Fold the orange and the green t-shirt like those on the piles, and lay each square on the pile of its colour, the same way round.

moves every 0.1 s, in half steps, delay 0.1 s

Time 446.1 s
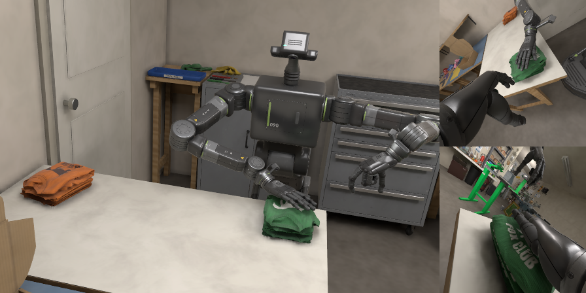C522 R582699604535587466564451440029t557603575i527644597m504651605r483644598l460622585e475646653 L634657580500600501600500503080t515501625i524406626m506406626r490460566l479461560e703619638

R470444493507514504500t500500499m500505494
R456450488508516506500t501500500
R450458487508516506500
R445464486507516504500
R443468487507516504500
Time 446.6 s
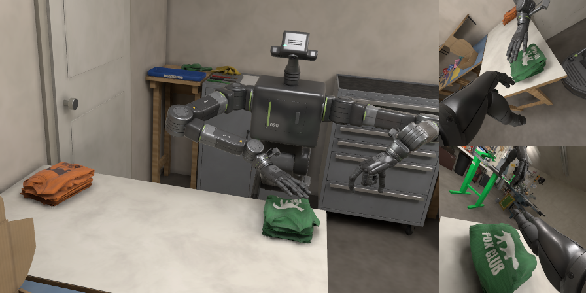C522 R573684602527591468557458430028t555604574i527644597m504650606r483645597l460623585e471631652 L634657580500600501600500503080t515501625i524406626m506406626r490460566l479461560e703619638

R441468487508516506500t501500500m500499500e476450520
R442470489508514506500e478448522
R441470487507514504500t501500500m500503496e481448523
R441472487507514504500t497501500e479452525
R440472487507514504500t497501500m500506493e482456527
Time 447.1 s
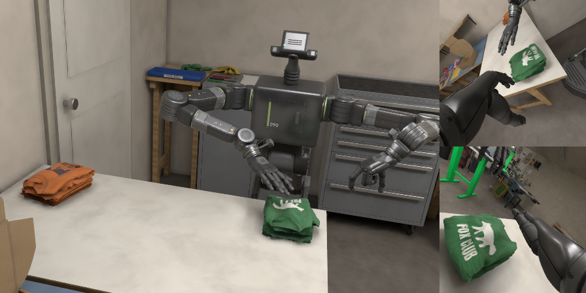C522 R558676598519594471548466420027t557603575i527644597m504647609r483645597l460623585e464619658 L634657580500600501600500503080t515501625i524406626m506406626r490460566l479461560e703619638

R438474490509514504500t501500500e484460528
R438476490509514502500t501500500e483462531
R438476490507514503500m500499500
R438478490507512504500t501500500m500503496
R436478488507512504500
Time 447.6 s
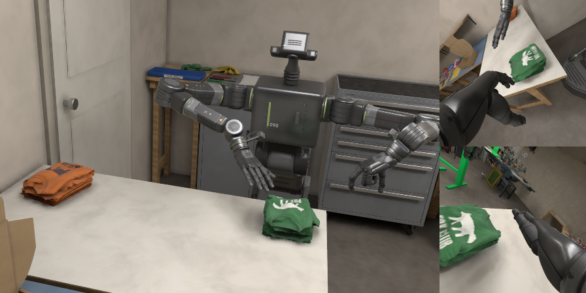C522 R542670595513596476539473412028t556604574i527644597m504650607r483645597l460623585e460609666 L634657580500600501600500503080t515501625i524406626m506406626r490460566l479461560e703619638

R436482488509514504500t499500500
R436484490509514504500t497501500
R436486490507514503500e492476527
R434488491507512503500t496502500e492480527
R439490492507512503500t501500500m500499500e493486522
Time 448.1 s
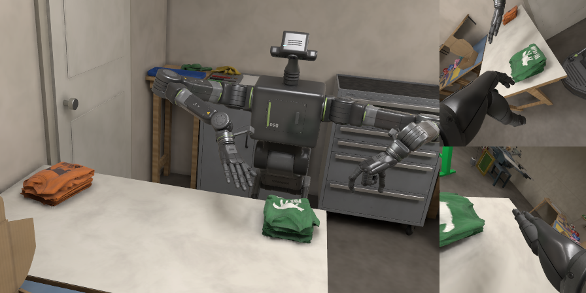C522 R525666592507598482528481406028t555604575i527644597m504650606r483645597l460623585e456602673 L634657580500600501600500503080t515501625i524406626m506406626r490460566l479461560e703619638

R447494494507510503500m500503496
R458496495505508503500
R469498497503506503500t502499500
R481496498t501500500
hold
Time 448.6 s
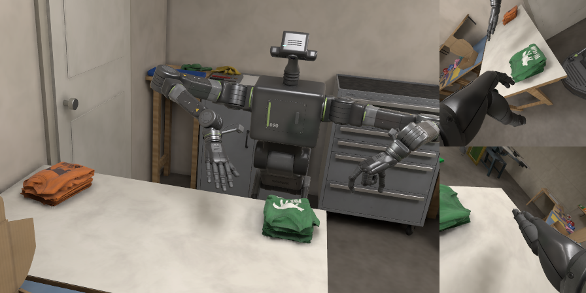C522 R512665590504599486521486403028t556604574i527644597m504650607r483645597l460623585e455600678 L634657580500600501600500503080t515501625i524406626m506406626r490460566l479461560e703619638

R499498502t499500500
Rt498501500
Rt496501500
Rt495502500
Rt499500500 Lt500501500i499498500m500499500r500501502
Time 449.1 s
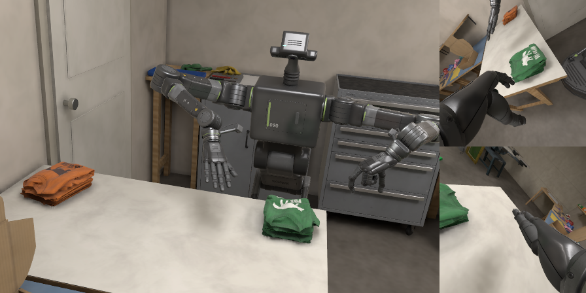C522 R511665590503599487521486403027t554605574i527644597m504650606r483645597l460623585e455600678 L634657580500600501600500503080t515501625i524406626m506406626r490460566l479461560e703619638

Rt502499500 Lt500505500i499494500m499495500r500503515l501503507
Rt503499500 Lt500509499i498493500m499491500r498485543l500497530
Lt500509499i498492499m498490500r496450553l496470547
Lt500506499i498494499m499493500r497434538l490442537
Lr500453514l492440514
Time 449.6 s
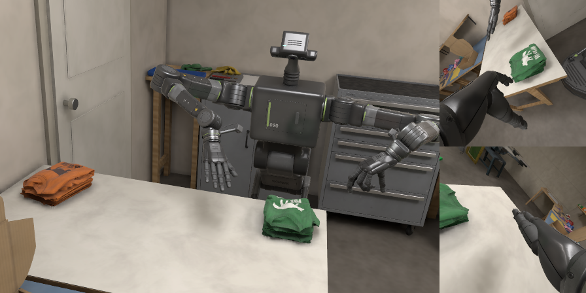C522 R511665590503599487521486403028t556604574i527644597m504650606r483645597l460623585e455600678 L634657580500600501600500503096t515509624i522397625m505397626r488448609l479459591e703619638

Lr501479500l496462496
Lr500490498l501486495
L499502502l501494497
L499512502500502502500r500495499
L499526502499504504500
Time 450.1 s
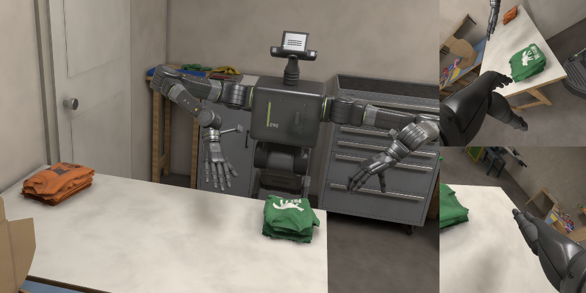C522 R511665590503599487521486403028t556604574i527644597m504650606r483645597l460623585e455600678 L634658580500600501600500503096t515512623i521396625m504394626r487394622l472397603e703619638

L497542503500506508500
L495556503500506508500
L493562504500508510500
L489564505500508510500
L485564506499508513500
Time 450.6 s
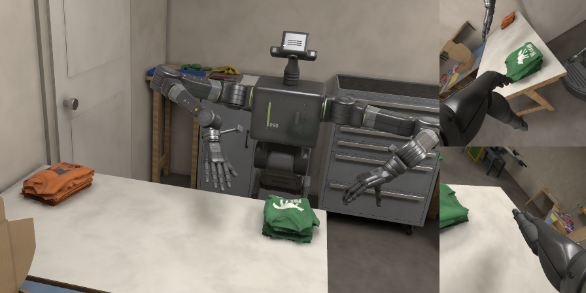C522 R511665590503599487521486403028t556604574i527644597m504650606r483645597l460623585e455600678 L632671580492600501600508497096t515512623i521396625m504394626r488393622l472396602e704623638

L483566506499510513500
L483566506500510510500e491516490
L481564507500508510500e489516486
L479562507500506508500
L475562508499506506500
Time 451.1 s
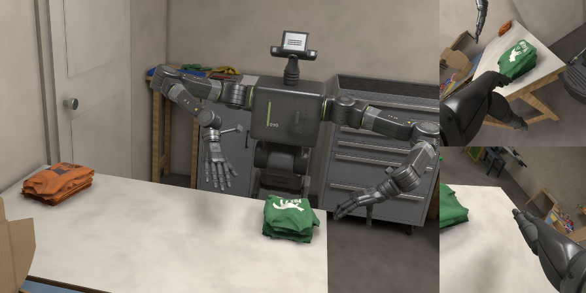C522 R511665590503599486521486403028t556604574i527644597m504650606r483645597l460623585e455600678 L627689581482598502598518489096t515512623i521396625m504394626r488393622l472396602e702628636

L473550506499504504500
L470536505
L473518506500502502500
L477506505
L486500503
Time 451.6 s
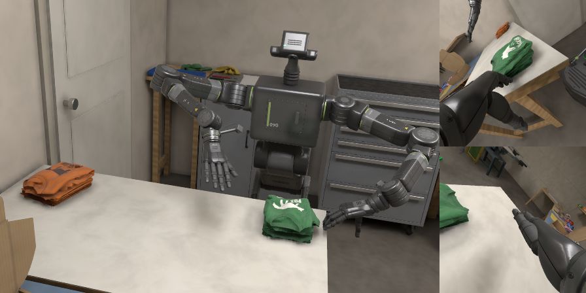C522 R511665590503599487521486403028t556604574i527644597m504650606r483645597l460623585e455600678 L620699582479598503597521486096t515512623i521396625m504394626r488393622l472396602e698633632

hold
hold
L497496503
L491496504
L488496503
L488496503
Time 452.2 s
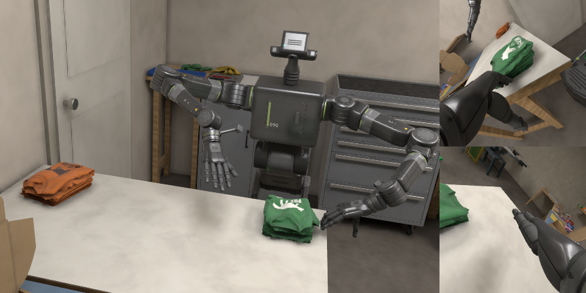C522 R511665590503599487521486403028t556604574i527644597m504650606r483645597l460623585e455600678 L618699583479598503597521486096t515512623i521396625m504394626r488393622l472396602e697634631

L488498503
L488498503
L488498503
L490496502
L495496503498500500500
